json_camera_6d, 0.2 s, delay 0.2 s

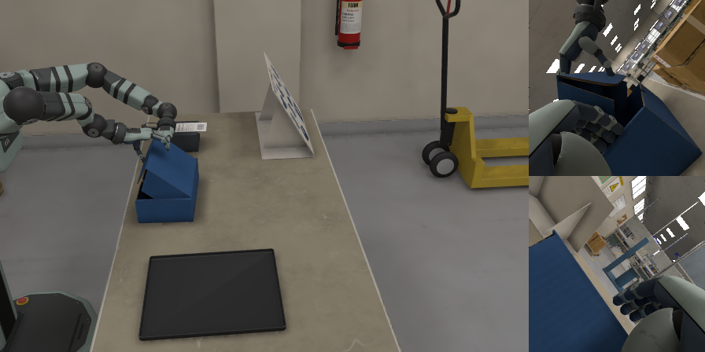R -336 -73 1741, 43 73 54, 87 -50 -1, 71, tips 13 -3 104, 18 81 106, 3 80 106, -10 81 102. L -345 -62 1916, 6 99 -9, -6 10 99, 52, tips 12 -8 104, 18 -72 105, 3 -74 105, -10 -71 102. Base. Camera 975, -1 -86 -50
{"right": {"position": [-0.336, -0.073, 1.741], "rotation": [-0.262, -0.471, 0.842, 0.865, -0.501, -0.011], "gripper": 0.071, "thumb": [0.013, -0.003, 0.104], "index": [0.018, 0.081, 0.106], "middle": [0.003, 0.080, 0.106], "ring": [-0.010, 0.081, 0.102]}, "left": {"position": [-0.345, -0.062, 1.916], "rotation": [-0.997, 0.052, -0.064, -0.059, 0.096, 0.994], "gripper": 0.052, "thumb": [0.012, -0.008, 0.104], "index": [0.018, -0.072, 0.105], "middle": [0.003, -0.074, 0.105], "ring": [-0.010, -0.071, 0.102]}, "base": [0.000, 0.000, 0.000]}

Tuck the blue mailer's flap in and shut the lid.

{"right": {"position": [-0.331, -0.051, 1.752], "rotation": [-0.263, -0.471, 0.842, 0.856, -0.516, -0.021], "gripper": 0.068, "thumb": [0.012, 0.000, 0.105], "index": [0.018, 0.080, 0.106], "middle": [0.003, 0.080, 0.106], "ring": [-0.010, 0.080, 0.102]}, "left": {"position": [-0.345, -0.054, 1.921], "rotation": [-0.997, 0.042, -0.070, -0.067, 0.081, 0.994], "gripper": 0.038, "thumb": [0.012, -0.008, 0.104], "index": [0.018, -0.069, 0.105], "middle": [0.002, -0.069, 0.105], "ring": [-0.010, -0.071, 0.102]}, "base": [0.000, 0.000, 0.000]}
